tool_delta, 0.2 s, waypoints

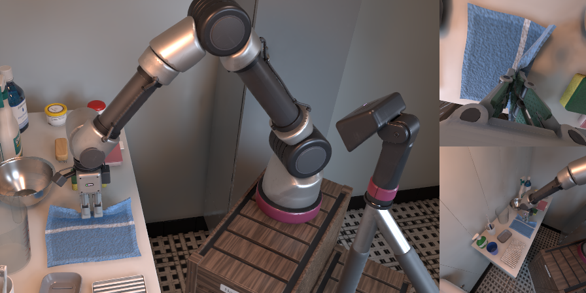R -244 902 946, 0 100 0, -24 0 97, 4. Camera 1783, 5 58 81, 100 -9 0

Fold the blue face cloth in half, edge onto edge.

R500453501501500501496
